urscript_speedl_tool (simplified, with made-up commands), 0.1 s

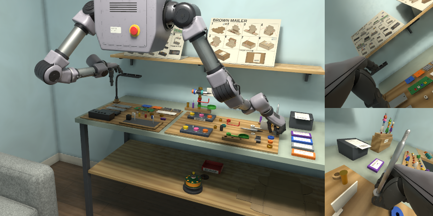R 619 564 1404, 7 95 32, 97 0 -23, 20, tips 15 29 125, 22 64 126, 5 64 126, -11 40 66, -27 38 60. L -275 347 1684, 19 86 46, -34 50 -80, 96, tips 15 12 123, 26 -105 124, 5 -106 125, -16 -106 122, -40 -102 103. Base. Camera 1377, 1 30 95, 100 -2 0

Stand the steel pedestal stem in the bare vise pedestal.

right: speedl(in_tool([0.000, 0.000, 0.000, 0.00, 0.00, 0.00]), a=5)
right: rq_move(242)
right: set_thumb([0.009, 0.076, -0.020])
right: set_index([-0.001, -0.027, -0.008])
right: set_middle([0.000, -0.027, -0.017])
right: set_ring([0.001, 0.001, -0.010])
right: set_little([0.000, 0.000, 0.000])
left: speedl(in_tool([0.000, 0.000, 0.000, 0.00, 0.00, 0.00]), a=5)
left: rq_move(0)
left: set_thumb([0.000, 0.000, 0.000])
left: set_index([0.000, 0.000, 0.000])
left: set_middle([0.000, 0.000, 0.000])
left: set_ring([0.000, 0.000, 0.000])
left: set_little([0.000, 0.000, 0.000])
set_base([0.000, 0.000, 0.00])
